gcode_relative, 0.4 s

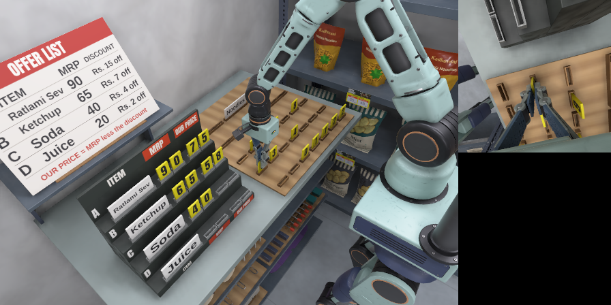R 445 62 57, 0 0 -100, 100 2 0, 4. Base. Camera -25 639 847, 52 -48 -70, -75 -66 -10

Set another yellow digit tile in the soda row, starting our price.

G91 G1 X0.9 Y18.4 Z68.6 A0.0 B0.0 C0.0 S0.0
